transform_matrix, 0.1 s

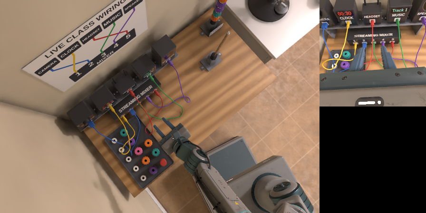R 521 292 234, 79 20 -58, 26 -97 1, 34. Camera 456 333 1206, 13 -7 -99, -45 -89 0
matrix: 0.562 0.256 0.786 0.521 0.158 -0.967 0.202 0.292 0.812 0.011 -0.584 0.234; gripper: 0.034

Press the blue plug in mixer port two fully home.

matrix: 0.586 0.320 0.744 0.550 0.205 -0.947 0.246 0.328 0.784 0.009 -0.621 0.210
